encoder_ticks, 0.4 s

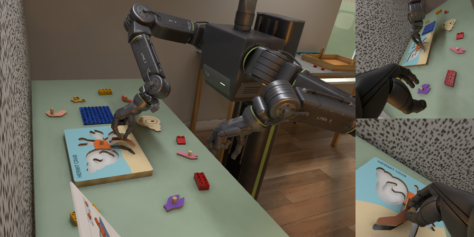R joints 104 0 -125 105 57 -74 134, 480 43 72, 7 5 -100, 95 -30 5, 8, tips 13 29 104, 20 48 105, 6 49 106, -8 34 53, -18 33 48. L joints 112 120 -103 133 105 -70 -31, 299 373 181, 0 0 -100, -72 70 0, 35, tips 13 -16 105, 20 -63 105, 5 -63 105, -8 -34 55, -18 -33 49. Torso joints 636. Base. Camera 720 911 573, -41 -81 -42, -91 40 12
3230,2053,628,3238,2700,1208,3576,8,13,29,104,20,48,105,6,49,106,-8,34,53,-18,33,48,3318,3413,877,3565,3243,1256,1692,35,13,-16,105,20,-63,105,5,-63,105,-8,-34,55,-18,-33,49,636,0,0,2048

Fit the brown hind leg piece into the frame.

3204,2047,601,3239,2639,1215,3600,4,13,31,104,20,48,105,5,47,105,-8,34,54,-18,33,48,3318,3413,877,3565,3243,1256,1692,34,13,-16,105,20,-63,105,5,-62,105,-8,-34,56,-18,-33,49,636,0,0,2048
